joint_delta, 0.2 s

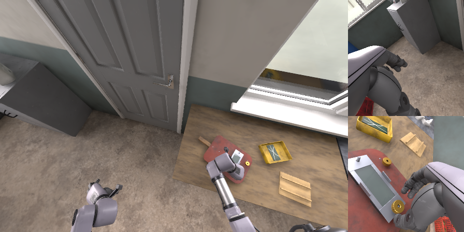R joints -21 1 96 -29 -97 126, 202 -377 78, 0 0 -100, -55 -83 0, 41, tips 15 19 124, 23 75 125, 5 74 125, -11 40 65, -27 38 59. L joints -32 26 130 164 75 -107, 294 325 179, 12 2 -99, -61 -79 -9, 96, tips 15 12 123, 26 -105 124, 5 -106 125, -16 -106 122, -40 -102 103. Torso joints 659. Base. Head -15 63. Camera 221 -16 952, 44 -12 -89, -26 -97 0

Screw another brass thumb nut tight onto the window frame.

R421488534410689303499t500499500i500500500m500500500r500499501l500500500 B500500500
